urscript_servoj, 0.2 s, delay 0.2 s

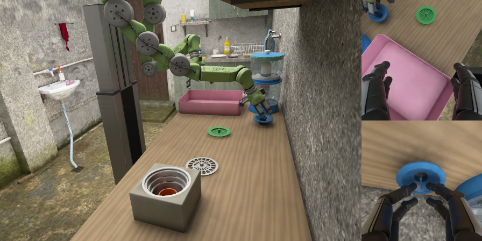R joints -20 39 1 43 16 -60 -74, 714 34 56, 50 18 -85, -34 94 0, 18, tips 18 -17 146, 18 17 146, -18 17 146, -18 -17 146. L joints 12 -34 31 128 145 148 152, 343 152 188, 24 -35 -91, -85 -53 -2, 126, tips 18 74 147, 18 -74 147, -18 -74 147, -18 74 147. Torso joints 793. Base. Camera 659 -1187 529, -30 87 -38, 95 29 -7
servoj([-0.3510, 0.6809, 0.0168, 0.7535, 0.2751, -1.0430, -1.2835]) # right
rq_move(219) # right
set_thumb([0.018, -0.017, 0.146]) # right
set_index([0.018, 0.017, 0.146]) # right
set_middle([-0.018, 0.017, 0.146]) # right
set_ring([-0.018, -0.017, 0.146]) # right
servoj([0.2049, -0.5898, 0.5389, 2.2364, 2.5313, 2.5787, 2.6602]) # left
rq_move(0) # left
set_thumb([0.018, 0.074, 0.147]) # left
set_index([0.018, -0.074, 0.147]) # left
set_middle([-0.018, -0.074, 0.147]) # left
set_ring([-0.018, 0.074, 0.147]) # left
set_torso([0.793])
set_base([0.000, 0.000, 0.0000])

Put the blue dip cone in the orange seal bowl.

servoj([-0.3515, 0.7075, -0.0094, 0.7113, 0.2580, -0.9905, -1.2984]) # right
rq_move(218) # right
servoj([0.2055, -0.5901, 0.5393, 2.2360, 2.5313, 2.5795, 2.6592]) # left
set_base([0.000, 0.000, 0.0001])
